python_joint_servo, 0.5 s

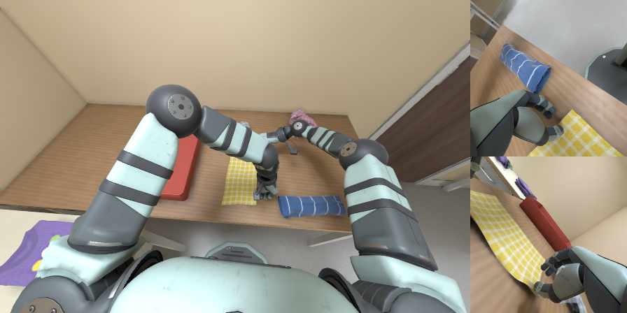R joints 92 15 23 48 -46 -47 -68, 581 -67 52, 0 31 -95, -2 95 31, 20, tips 13 23 104, 20 56 105, 5 56 105, -8 34 56. L joints 116 -12 54 99 37 -15 -67, 362 -71 51, 0 47 -88, -1 88 47, 20, tips 12 -23 104, 20 -56 105, 6 -56 105, -8 -34 55. Torso joints 716. Base. Head 5 55. Camera 127 2 638, 57 5 -82, 9 -100 0
right.servo_j([1.602, 0.254, 0.410, 0.835, -0.811, -0.826, -1.192])
right.gripper.move(0.020)
right.move_thumb(0.013, 0.023, 0.104)
right.move_index(0.020, 0.056, 0.105)
right.move_middle(0.005, 0.056, 0.105)
right.move_ring(-0.008, 0.034, 0.056)
left.servo_j([2.022, -0.203, 0.946, 1.728, 0.647, -0.267, -1.162])
left.gripper.move(0.020)
left.move_thumb(0.012, -0.023, 0.104)
left.move_index(0.020, -0.056, 0.105)
left.move_middle(0.006, -0.056, 0.105)
left.move_ring(-0.008, -0.034, 0.055)
torso.move(0.716)
base.move(0.000, 0.000, 0.000)
head.move(0.088, 0.961)

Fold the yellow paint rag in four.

right.servo_j([1.759, 0.183, 0.282, 0.958, -0.751, -0.772, -1.158])
right.move_thumb(0.012, 0.023, 0.104)
right.move_index(0.020, 0.056, 0.106)
right.move_middle(0.006, 0.056, 0.106)
right.move_ring(-0.008, 0.033, 0.056)
left.servo_j([2.069, -0.072, 0.950, 1.850, 0.535, -0.205, -1.171])
left.move_index(0.019, -0.056, 0.105)
left.move_ring(-0.008, -0.033, 0.055)
